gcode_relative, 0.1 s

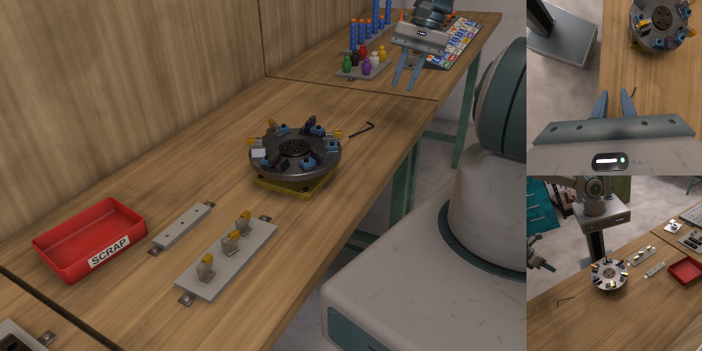R 434 -347 151, 7 43 -90, 89 38 25, 22. Base. Camera -51 444 525, 66 -51 -55, -66 -75 -10

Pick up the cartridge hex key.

G91 G1 X21.2 Y-4.1 Z-9.9 A3.9 B4.0 C-6.9 S22.3
